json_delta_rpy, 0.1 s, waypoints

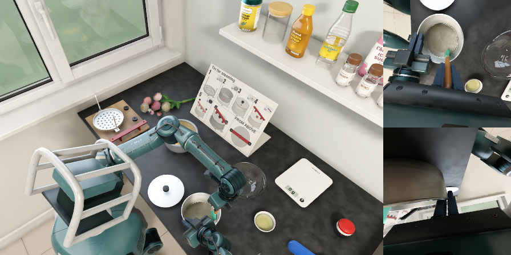R 311 0 60, -25 76 -60, -95 -30 1, 5. L 430 -30 163, -7 14 -99, 98 20 -4, 13. Base. Camera 155 -399 1091, 27 61 -75, 92 -39 1

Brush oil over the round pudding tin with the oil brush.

{"right": {"position": {"x": 0.1, "y": 0.1, "z": 0.0}, "rotation": {"roll": 0.0, "pitch": 0.3, "yaw": 0.3}, "grip": 0.00}, "left": {"position": {"x": -13.9, "y": -11.8, "z": -8.3}, "rotation": {"roll": -2.6, "pitch": 12.7, "yaw": 0.6}, "grip": 0.00}, "base": {"forward": 0.3, "left": 0.0, "turn_left": 0.0}}
